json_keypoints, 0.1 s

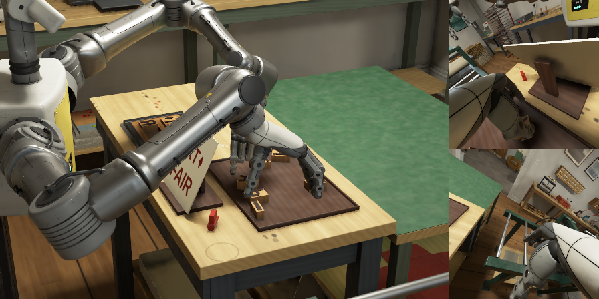R 560 -388 267, 0 0 -100, 100 0 0, 104, tips 9 -10 133, 25 112 135, 7 113 135, -11 113 131. L 525 101 74, -16 4 -99, 21 98 0, 35, tips 13 -15 134, 16 -85 135, 7 -47 80, -11 -43 71. Base. Camera 355 -1580 928, 8 90 -44, 100 -9 0
{"right": {"points": [560.2, -388.4, 386.7, 498.0, -388.5, 266.9, 621.7, -388.5, 266.5], "thumb": [8.8, -10.0, 133.1], "index": [24.9, 112.2, 134.9], "middle": [6.5, 112.7, 135.3], "ring": [-11.4, 113.1, 131.3]}, "left": {"points": [544.3, 95.8, 192.3, 530.5, 127.2, 74.1, 518.9, 73.9, 73.9], "thumb": [12.8, -15.5, 133.8], "index": [15.8, -85.2, 135.2], "middle": [7.0, -47.1, 79.9], "ring": [-10.6, -43.4, 70.9]}, "base": [0.0, 0.0, 0.000]}

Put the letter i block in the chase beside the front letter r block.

{"right": {"points": [560.1, -388.5, 386.6, 498.0, -388.5, 266.8, 621.7, -388.4, 266.5]}, "left": {"points": [566.6, 40.0, 191.2, 546.0, 68.4, 73.2, 543.8, 13.4, 73.2], "thumb": [12.5, -15.6, 133.8], "index": [15.8, -84.8, 135.3], "middle": [7.1, -47.2, 79.6], "ring": [-10.7, -43.8, 70.4]}}
